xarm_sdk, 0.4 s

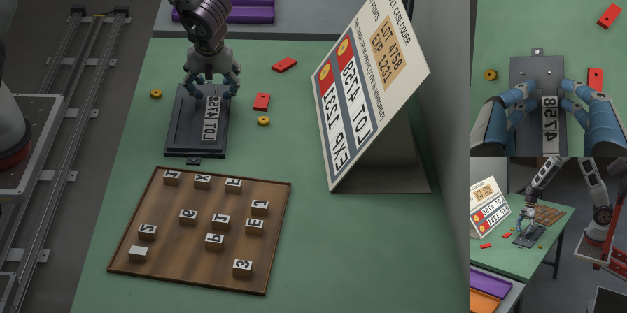R 736 192 57, 0 42 -91, 100 0 0, 38, tips 18 -27 147, 18 27 146, -18 28 146, -18 -28 146. Camera 857 -1201 927, -4 80 -60, 100 5 -1
arm.set_servo_cartesian([736.4, 192.3, 57.3, 179.7, -25.0, 90.1])
arm.set_gripper_position(256)
arm.move_thumb(18.4, -27.3, 146.6)
arm.move_index(18.4, 26.7, 146.2)
arm.move_middle(-18.4, 27.9, 146.2)
arm.move_ring(-18.4, -27.9, 146.4)

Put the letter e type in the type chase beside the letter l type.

arm.set_servo_cartesian([755.6, 122.3, 85.2, 179.6, -25.0, 88.6])
arm.set_gripper_position(260)
arm.move_thumb(18.4, -27.4, 146.7)
arm.move_index(18.4, 27.2, 146.2)
arm.move_middle(-18.4, 27.7, 146.1)
arm.move_ring(-18.4, -28.3, 146.4)
